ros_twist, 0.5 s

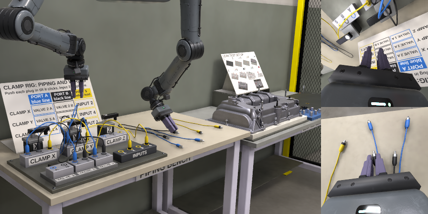R 181 -270 34, -60 -37 -71, -52 85 0, 12. L 184 174 225, 21 -7 -97, 31 95 0, 20. Base. Camera -1388 456 537, 90 -38 -22, -38 -92 2

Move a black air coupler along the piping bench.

right_twist: {linear: {x: -0.019, y: 0.052, z: 0.059}, angular: {x: 0.01, y: 0.00, z: -0.26}}
right_gripper: {position: 0.000}
left_twist: {linear: {x: 0.000, y: 0.000, z: 0.000}, angular: {x: 0.00, y: 0.00, z: 0.00}}
left_gripper: {position: 0.020}
cmd_vel: {linear: {x: 0.000, y: 0.000}, angular: {z: 0.000}}
